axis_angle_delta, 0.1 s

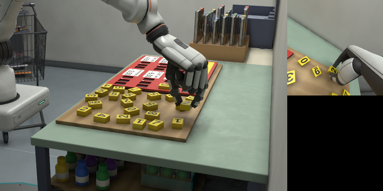R 785 -140 926, 4 0 -100, 99 -13 4, 10, tips 21 43 176, 22 88 178, 9 61 97, -14 57 86, -30 58 77. Base. Camera 949 -1244 1319, -24 91 -33, 96 26 2

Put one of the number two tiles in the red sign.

position: -2.1 2.1 1.1; rotation: 0.00 0.02 -1.00 4.0; gripper: 0.0; thumb: 0.0 0.7 -0.2; index: 0.1 -0.6 -0.2; middle: 0.0 0.0 -0.3; ring: 0.0 0.1 -0.3; little: 0.0 0.1 -0.2
base: 0.0 0.0 0.0
